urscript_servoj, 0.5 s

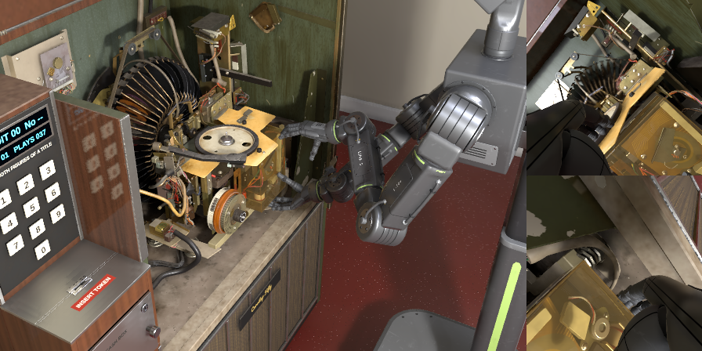R joints 36 6 -86 51 -46 -41 -66, 593 2 105, 95 20 24, 23 5 -97, 81, tips 13 -10 103, 18 89 104, 3 90 105, -11 90 102, -24 88 86. L joints 19 10 -51 111 -35 -77 52, 518 16 286, 50 9 -86, -86 0 -50, 81, tips 13 11 103, 18 -89 104, 3 -90 106, -10 -90 102, -23 -87 86. Torso joints 745. Camera -134 1374 1221, 40 -72 -57, -87 -49 0
servoj([0.6350, 0.0978, -1.5069, 0.8914, -0.8060, -0.7169, -1.1602]) # right
rq_move(0) # right
set_thumb([0.013, -0.010, 0.103]) # right
set_index([0.018, 0.089, 0.104]) # right
set_middle([0.003, 0.090, 0.105]) # right
set_ring([-0.011, 0.090, 0.102]) # right
set_little([-0.024, 0.088, 0.086]) # right
servoj([0.3317, 0.1748, -0.8875, 1.9411, -0.6032, -1.3387, 0.9027]) # left
rq_move(0) # left
set_thumb([0.013, 0.011, 0.103]) # left
set_index([0.018, -0.089, 0.104]) # left
set_middle([0.003, -0.090, 0.106]) # left
set_ring([-0.010, -0.090, 0.102]) # left
set_little([-0.023, -0.087, 0.086]) # left
set_torso([0.745])

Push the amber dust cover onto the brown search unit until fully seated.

servoj([0.6545, 0.0796, -1.5013, 0.8503, -0.8003, -0.6892, -1.1552]) # right
set_index([0.018, 0.088, 0.105]) # right
servoj([0.0276, 0.3751, -0.7075, 2.1854, -0.7066, -1.1318, 0.9092]) # left
set_little([-0.023, -0.088, 0.086]) # left
